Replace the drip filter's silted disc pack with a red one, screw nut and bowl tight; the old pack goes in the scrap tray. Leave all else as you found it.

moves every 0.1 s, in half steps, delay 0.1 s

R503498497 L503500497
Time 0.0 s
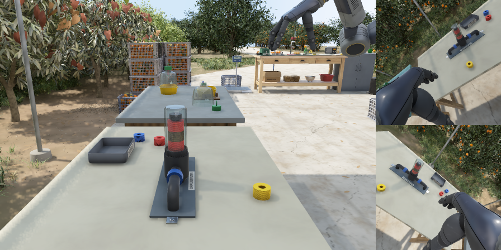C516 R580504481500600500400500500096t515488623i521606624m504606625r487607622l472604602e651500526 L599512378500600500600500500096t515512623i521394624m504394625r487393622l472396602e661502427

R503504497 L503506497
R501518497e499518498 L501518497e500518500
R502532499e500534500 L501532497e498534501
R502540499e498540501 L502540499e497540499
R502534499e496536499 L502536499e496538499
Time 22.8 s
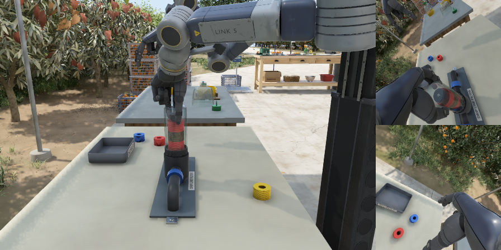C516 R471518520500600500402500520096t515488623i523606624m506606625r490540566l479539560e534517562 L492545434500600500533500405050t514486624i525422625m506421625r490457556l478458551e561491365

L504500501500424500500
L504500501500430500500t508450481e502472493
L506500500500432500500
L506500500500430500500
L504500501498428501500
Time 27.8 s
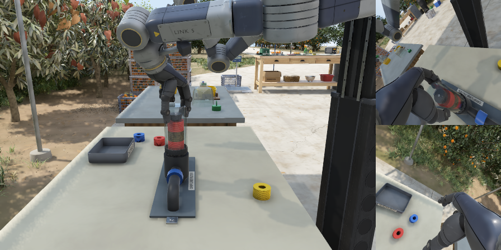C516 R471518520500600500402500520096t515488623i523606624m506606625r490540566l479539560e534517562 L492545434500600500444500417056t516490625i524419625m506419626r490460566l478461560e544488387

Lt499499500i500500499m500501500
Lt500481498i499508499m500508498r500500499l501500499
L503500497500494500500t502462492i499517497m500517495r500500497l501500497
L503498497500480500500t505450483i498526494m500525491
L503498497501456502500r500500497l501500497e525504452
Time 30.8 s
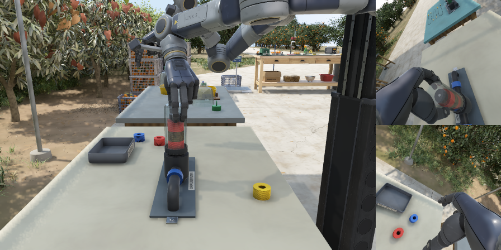C516 R471518520500600500402500520096t515488623i523606624m506606625r490540566l479539560e534517562 L492544434500600500469500595051t516487624i524421625m506422626r490457556l478458551e537479407

L502498499500496500500t501503500i500497500m500498500
L503500501500514500500t501503500i500497500m500497500
L504500501500528500500t500508499i500492500m500491499r500500503l501502502
L504498499500556500500t499505500m500491499r500501504l500502505e505482469
L501498497500586500500t499501500i499496500m500497500r500503504l500501504
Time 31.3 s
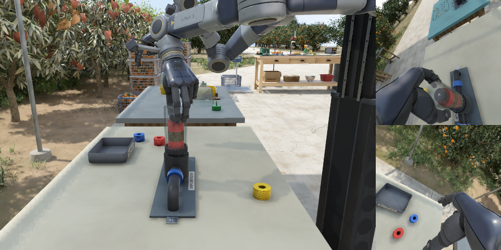C516 R471518520500600500402500520096t515488623i523606624m506606625r490540566l479539560e534517562 L492544434500600500466500594060t516491624i524416625m506417626r490458556l478458551e537480407

L503498497500600500500t499498500i499502500m500503500r500501505l500501503e512470439
L503498497500602500500t500497500r500500504l500500502
L503498497500602500500r500499503e527468426
L504498499500602500500r500500502l501500502e535464424
L504500501500604500500r500500502
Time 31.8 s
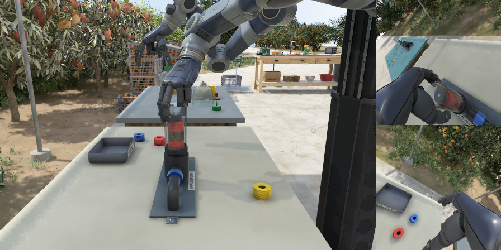C516 R471518520500600500402500520096t515488623i523606624m506606625r490540566l479539560e534517562 L492544434500600500557500582064t515493624i523414625m506414625r490460564l478461556e542471390

L504500501502604499500l500500502e552478419
L504498499502602499500l500500502
L504498499500600500500e556482432
L502498499500586500500e542476455
L500498500502568499500e525470480
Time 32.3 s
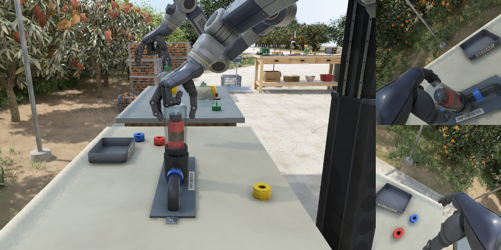C516 R471518520500600500402500520096t515488623i523606624m506606625r490540566l479539560e534517562 L493544434501600499600499498064t515493624i523414625m506414625r490460566l479461559e556465369

L500498500502558499500
L499498498503554501500
L499498498501554502500
L499498498501554502500e514562477
L502498499500554500500e510594480
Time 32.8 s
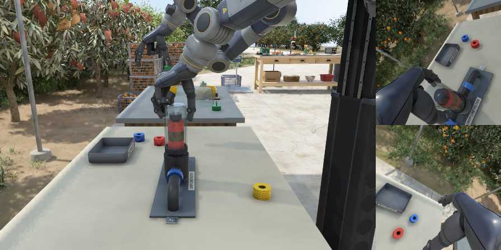C516 R471518520500600500402500520096t515488623i523606624m506606625r490540566l479539560e534517562 L492544434500600500585499448064t515493624i523414625m506414625r490460566l479461560e561463364

L504498499500556500500e510610491
L504498501500568500500e501616510
L502500499500578500500e484602535
L502502499498586501500
L504502499498596501500
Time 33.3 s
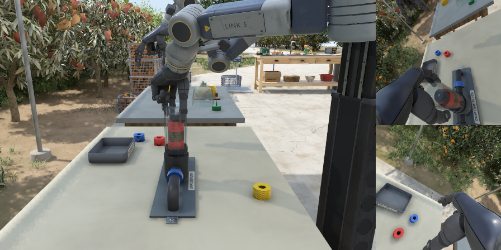C516 R471518520500600500402500520096t515488623i523606624m506606625r490540566l479539560e534517562 L492544434500600500542500409064t515493624i523414625m506414625r490460566l479461560e562490365

L503500501500604500500
L503498501500604500500t500499500m500501500e429472594
L504496501499586503500t500495500i500505500m500505500
L502496499499558503500e460474565
L503498497500530500500t500495500i500505500m500505500
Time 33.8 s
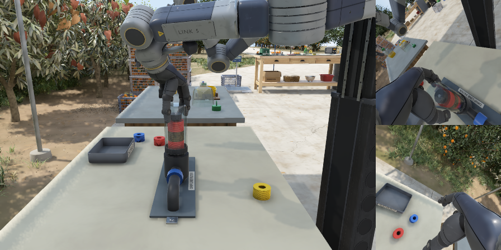C516 R471518520500600500402500520096t515488623i523606624m506606625r490540566l479539560e534517562 L492544434500600500448500414061t515491624i523415625m506416625r490460566l479461560e546489385

L503498497500510500500t500501500i500505500m500505500
Li500505500m500505500
L504500499498500501500t500498500i501500500m500501500
Lt501477498i499509499m500509498r500500499l500500499
L503498497500490500500t503459490i498519496m500518494r500500497l500500497
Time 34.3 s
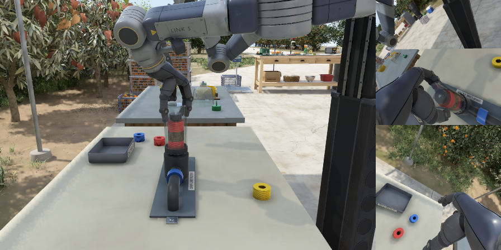C516 R471518520500600500402500520096t515488623i523606624m506606625r490540566l479539560e534517562 L492544435500600500437500422055t515491624i524421626m506421625r490460566l479461560e543487390

L503496497500476500500t504450483i498525494m499524492l501500497
L503496497500450500500i498525494r500500497
L504496499500420500500t505450481i497528493m499527491r500500497l501499498e549514422
L504494499501400502500l500500498
L504494499501396502500r500500497l500500498e567506418
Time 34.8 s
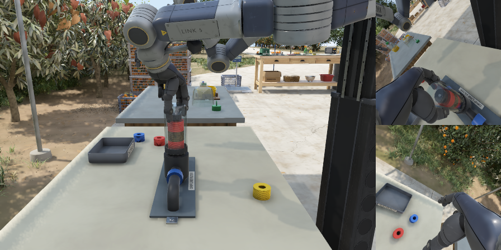C516 R471518520501600500402501520096t515488623i523606624m506606625r490540566l479539560e534517562 L492544434500600499470499404049t515486625i524421625m505422625r490460562l479461556e550489378

L504492499501402502500l500500498
L504492499501412502500r500499497l500499498e545464448
L504490499501418502500e527444464
L504490499500426500500e511440482
L502492499500434500500t506451481r499499498l500499498e498426494
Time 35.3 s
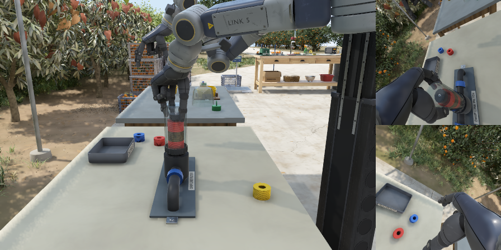C516 R471518520501600500402501520096t515488623i523606624m506606625r490540566l479539560e534517562 L492544434500600499556499417049t514486625i524421625m505421625r491459558l479460553e564484362

L504492499501438502500e488430508
L504492501501438502500e485450513
L504492501500436500500m500528490r500498499
L504492501498436501500
L504492501498428501500e465504534
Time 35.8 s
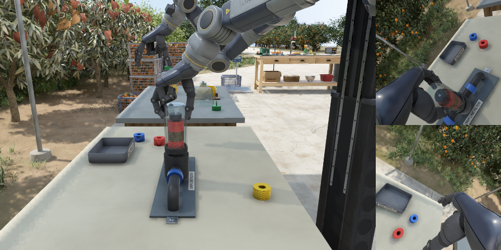C516 R471518520501600500402501520096t515488623i523606624m506606625r490540566l479539560e534516562 L492544434501600500593500464049t514485625i524421625m505421626r490458556l478459551e562470363

L504492501498414501500e452506549
L503492501498404501500e444514562
L502492499498398501500e441518579
L502492499498394501500e442516583
L502490499498394501500e450518587
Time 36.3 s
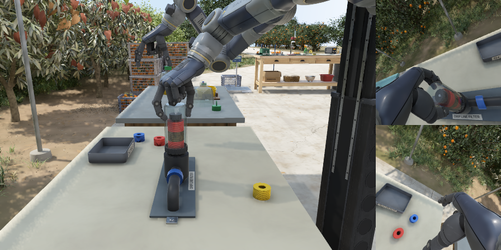C516 R471518520501600500402500520096t515488623i523606624m506606625r490540566l479539560e534516562 L492543434500600501594499535049t515486625i524421625m505421625r490457556l478459551e549473376

L502490499500394500500e459524584
L504492499500394500500e466520584
L504492499497396499500e471494587
L504496501499396498500e476478583
L502496499500406500500e484486570
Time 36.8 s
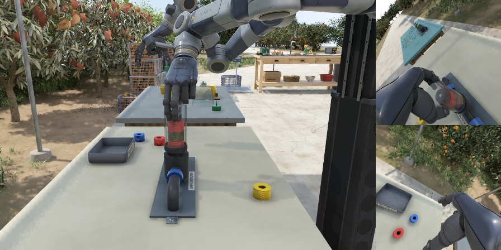C516 R471518520500600500402500520096t515488623i523606624m506606625r490540566l479539560e533517562 L492543434500600501520499598049t515486625i524421625m505422625r490457556l478459551e539477399

L502496499500434500500
L503498497500464500500
L505500496500486500500
hold
hold
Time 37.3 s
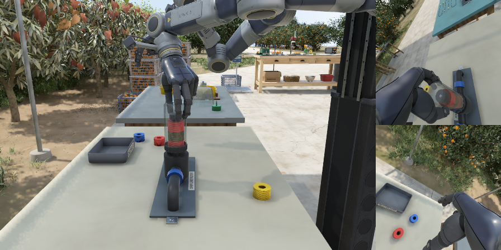C516 R471518520500600500402500520096t515488623i523606624m506606625r490540566l479539560e534517562 L492542434500600500458500591049t515486625i524421625m505422625r490457556l478459551e537476409

hold
L502498499500500500500
hold
L504484499500502500500e499484503
L504464499500506500500e502462499
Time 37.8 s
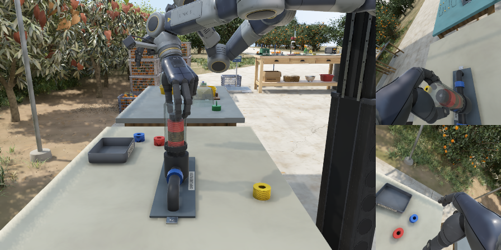C516 R471518520500600500402500520096t515488623i523606624m506606625r490540566l479539560e534517562 L492542434500600500458500591049t515486625i524421625m505422625r490457556l478459551e537476409

L503438497500508500500e503438501
L504420499500510500500e508420504
L504412499500512500500e513412508
Rt500502501i500496501m500498500 L504412499500514500500e515424508
R507500483500506500500t500510501i500486501m500489500 L505414494500512500500e516444497
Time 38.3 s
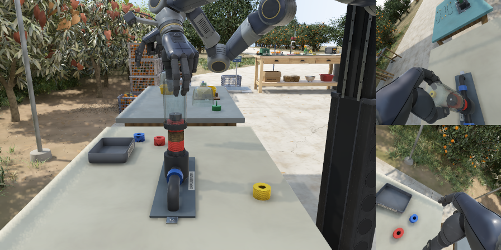C516 R471518520500600500402500520096t515488623i523606624m506606625r490540566l479539560e534517562 L492525434500600500465500594049t515486625i524421625m505422625r490457556l478459551e538458409

R511500463500514500500t500511501i500486501m500488500 L508420487500512500500e517454488
R516502438501522502500t500513501i501489500m500488500 L515440468500512500500e520460471
R520502418500530500500t500512500i501489500m500488500e443456472 L524464449500512500500e521472447
R525502406500534500500t500512500i500490500m500488500e425386496 L531480432500514500500e527484426
R527504406500536500500t500509500i500496500m500494500e417346490 L537490417500516500500e530500409
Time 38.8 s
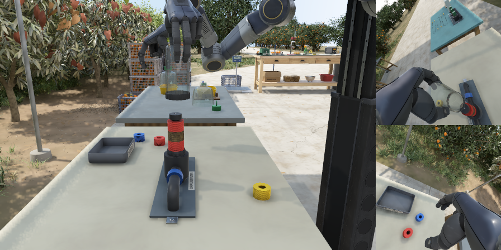C516 R474519508500600500407500536070t515504625i524587626m506590625r490540566l479539560e525513556 L495507428500600500477500597049t515486625i524421625m505422625r490457556l478459551e544445402

R527506406500540500500t500504500i500497500m500495500e422346451 L543494409500516500500e540508401
R527504399500542500500t500499500i500499500m500499500e432364410 L545494404500516500500e551508402
R530504394498542501500t500509499i499494499m500494499r500500499l500500499e449388384 L546494400500516500500e558516404
R530502394498542501500t500502500i500499500m500498500r500500501e466412372 L545494398499516498500e563526407
R528504395497542499500t500509499i500496499m500495499r500500499e483434365 L546494400499518498500e570538409
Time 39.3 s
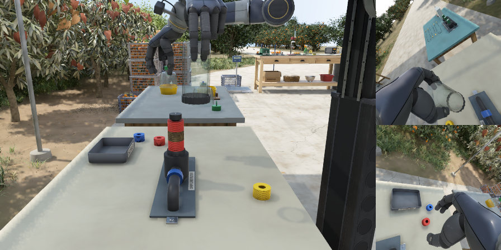C516 R480521483500600501423499564055t515511625i524581626m506582625r490540566l479539560e506475539 L504505406500600500491500600049t515486625i524421625m505422625r490457556l478459551e557446375

R528504395497542499500t500497500i500502500m500501500r500500501e497450365 L547494401500518500500e576550415
R530506396500540500500l500500501e512464364 L547494401500516500500e583556424
R530506396500540500500e524476364 L545494402500516500500e586554435
R528510401498538501500e532490375 L545494402498516501500e593546448
R523520413498534501500e539504389 L545494402498516501500
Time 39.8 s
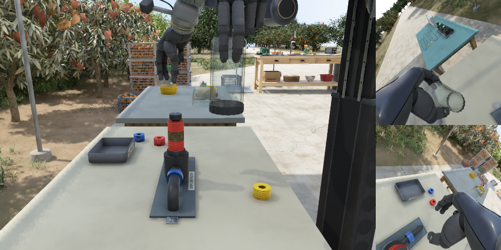C516 R488523451500600501459499591051t515514624i523580625m506580625r490540566l479539560e507461501 L518504375500600501510499600049t515486625i524421625m505422625r490457556l478459551e580459352

R519536435498528501500e536516409 L543494409500516500500
R514554458498518501500e530524434 L537494419500516500500e591498484
R506562479498510501500e518534459 L531494438498512501500e571494492
R503560495e510536478 L520494458497508499500e547492496
R499550503t500502500 L510496478e527488500
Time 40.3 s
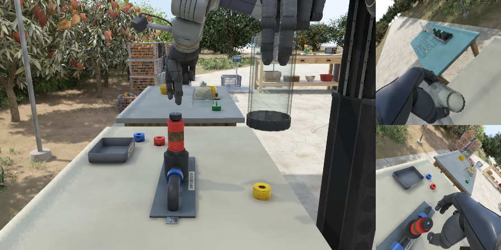C516 R492534434500600500480500598051t515513624i523580625m506580625r490540566l478539560e515466479 L528503350500600500524500597049t515486625i524421625m505422625r490457556l478459551e606462345

R499540504t501514498i500494499m500494499r500500498l500500498 L505498494t503450481i497529492m501526490e511490501
R501524504500500500500t500504500i500497500m500497500r499500500l501500500
R503508503t500511499i500494500m500494500r500500499l500500499
Rt502525493i499487498m500487497r500501498l500501498
Rt500504500i500498500m500498500r500501500l500501500
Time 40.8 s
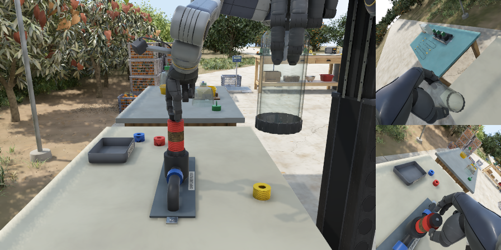C516 R492544433500600500481500598039t516522624i523575625m506576625r490540566l479539559e516471478 L530503347500600500526500597049t514486625i524422625m506422625r490457556l478459551e610460345

R501498504t499489502i501505501m500504501r500500501l500500501
Rt499485502i501506501m500507502
Rt499490501i500503500m500503501 Lt506450481
R500498506t500497500 L500496506
R500498508t500501500 L498496507
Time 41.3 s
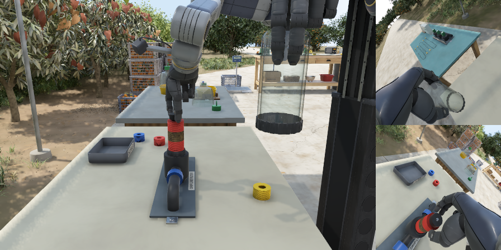C516 R492544433500600500481500598042t515518624i524576625m506575625r490540566l478539559e515471478 L530503347500600500525500597049t514486625i524422625m506422625r490457556l478459551e610460345

L500498506
hold
hold
R503500501500498500500t500502500i500499500m500498500
R504500501500496500500t500505500i500496500m500495500
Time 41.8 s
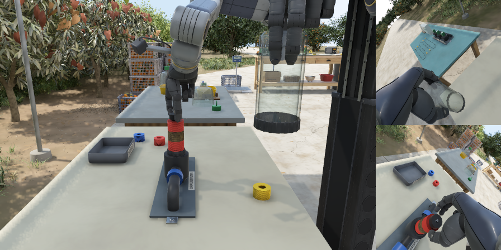C516 R492544434500600500481500598043t515518624i523576625m506575625r490540566l478539559e515471479 L529503348500600500525500597049t514486625i524422625m506422625r490457556l478459551e609460345

Rt500505500m500495500
Rt500505500i500496500m500495500 Lt507450480
Rt500504500i500496500m500495500
Rt500504500i500496500m500495500
Rt500504500i500496500m500495500
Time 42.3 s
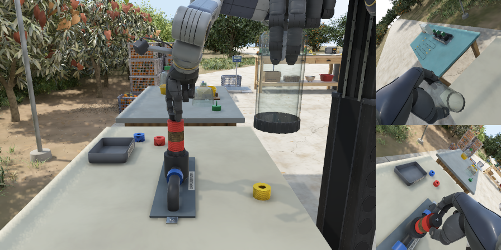C516 R492544434500600500479500598030t515524624i523570625m506568625r490540566l478539559e515471478 L529503348500600500525500597049t516486625i524422625m506422625r490457556l478459551e609460345

Rt500505500i500496501m500499500
R501500504498492501500t500500499i500499501
R501500504500484500500t501511497i500496499m500494498r500500499l501500499
R501500504500478500500t502522493i499490496m500488495r500500497l501500497
R501498502500474500500t502527491i498488495m500486494
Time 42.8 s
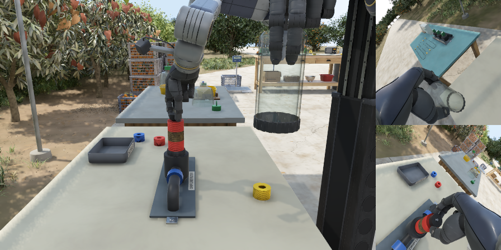C516 R492544434500600500475500597026t515526624i524568626m506566626r490540566l478539559e515470479 L529503348500600500525500597049t516486624i524422625m506422625r490457556l478459551e609460345

R501498502500470500500t502525491i498488496r500500497l501500497
R501498502498462501500t502527490i498487496m499486494r500500497e493480513
R499498503498438501500t502529489i499485496m499485494l501501498
R499498503500412500500r500500497l500500498
R501498502500400500500t503529489l500500498e481458559
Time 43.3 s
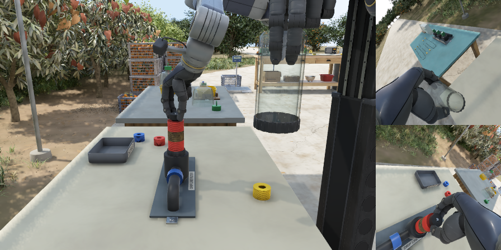C516 R492544434500600500439500579022t515529624i523567625m505565625r490540561l479539555e512465485 L529503348500600500525500597049t516486624i524422625m506422625r490457556l478459551e609460345

R501498502498398501500r500501497l500500498
R501498502500398500500e485462572
R501498502500398500500
R503498501500398500500r499501499l500501499e490474587
R503498501497398499500t504527490i498488496m500487495r499501499e495478585
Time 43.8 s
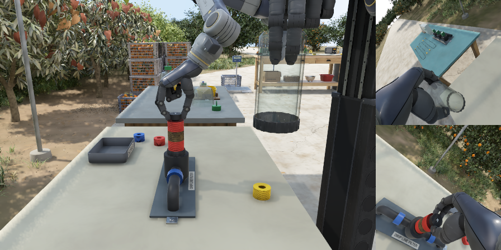C516 R492544434500600501400500494022t514528624i524566625m506564625r491541557l479540552e507455504 L529503348500600500525500597049t516486624i524422625m506422625r490457556l478459551e609460345

R503498501497404499500t504521493i498491497m500490496l500501499
R504500501499412498500r500501499l500501499e503486556
R504500501500426500500i498490497e508476527
R506498498498442501500t502522493i498488497m500489496r500501499 L503498501
R506498498497452499500t502525491i498487496m500487495
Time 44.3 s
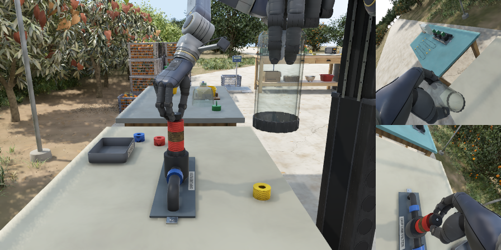C516 R492544435500600501440501420022t516529624i524567625m506565625r490542556l478541551e508449521 L529503348500600500525500597049t516486624i524422625m506422625r490457556l478459551e609460345

R504498499497456499500t502522493i499488497m500489496e489538533
R504498501500456500500t503527491i499486496m500487495e482580550
R504498501500450500500t503530488i498485495m500486494e482616556
R504498501500444500500e489628545
R506498500500442500500e497618516
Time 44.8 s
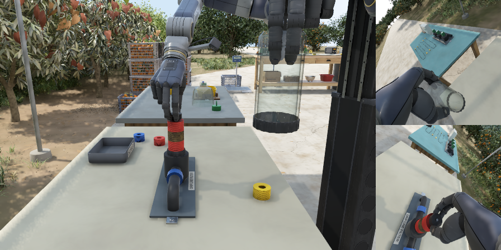C516 R492544434500600501480501402022t515528624i524566625m506564625r490543556l478542551e505463532 L529503348500600500525500597049t516486624i524422625m506422625r490457556l478459551e609460345

R506498498500432500500e503616491
R506498500500416500500e504604459
R505498503499404498500
R505500503499398498500 Lt504450481m500526491
R507498502500408500500t502518495i499491498m500491497e495492399
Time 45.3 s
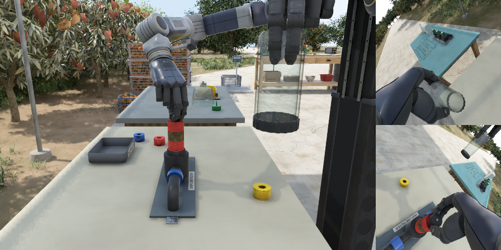C516 R492544434500600500540500409022t515529624i523567625m506564625r490543556l478542551e505490526 L529503348500600500525500597049t516486624i524422625m506422625r490457556l478459551e609460345

R507498502500434500500t500503500i500498500m500498500
R507498502500462500500t500499500i500501500m500501500
Rt500499500i500503500m500503500
R504500505503504501500t500499499i500505500m500505500
R501500504503520501500t500496499i500507500m500508500r500499501l500499501
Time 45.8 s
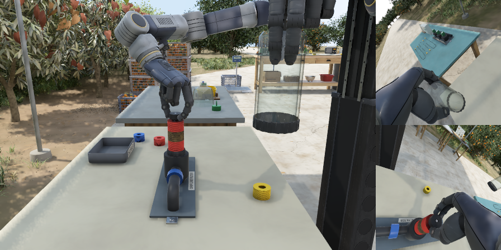C516 R492544434501600499586499449027t515524625i523568625m506566625r490543556l478542551e505488510 L529503348500600500525500597050t516486624i524422625m507422625r490457556l478459551e609460345

R501500504501542502500t500496499i500503500m500506500r500497503e497504545
R501498504501574502500r500498506l500499504
R500498506500596500500t500499500e503498596
R501496504498600501500r500500503l501499506e504476585
R503496501498594501500r500500502e499428557
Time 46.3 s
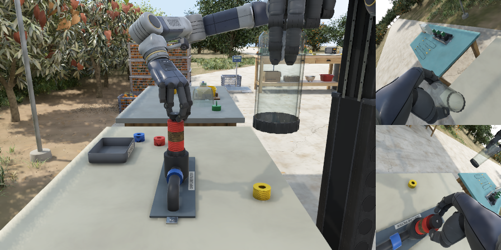C516 R492544434500600501548501413038t515520624i523573625m506573626r490540561l478540554e505489527 L529503348500600500525500597050t516486624i524422625m507422625r490457556l478459551e609460345

R503498501498576501500r500500502l501499504e495396525
R501500502500560500500r500500502e498402501
R500500500500554500500r500500502
R503498501500554500500r500500502e506418471
R503498503497552499500e511414455
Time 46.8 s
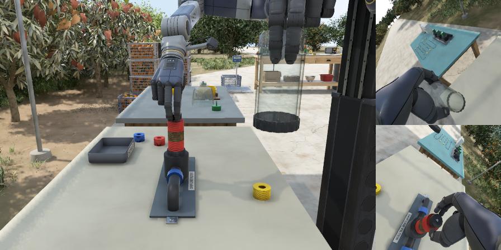C516 R492544434500600501481501402037t515520624i523572625m506573626r490540564l479539559e505466533 L529503348500600500525500597050t516486624i524422625m507422625r490457556l478459551e609459345

R503496501497550499500
R503498501500550500500
R503500501500550500500
R501498502500562500500e496506468
R501498502500582500500e496510447
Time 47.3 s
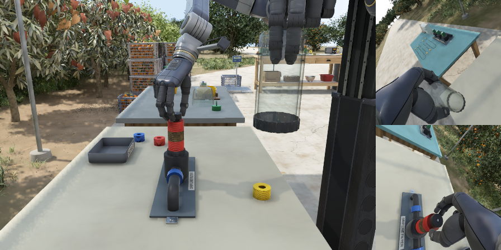C516 R492544434500600500438500421037t515520624i523572625m506573626r490540566l479539560e507453523 L529503348500600500525500597050t516486624i524422625m507422625r490457556l478459551e609460345

R500498500498596501500e498516427
R502500499500604500500
R503500501500608500500e508524405
R503500503500608500500
R503500503502608499500e517536415 L501498504501502502500
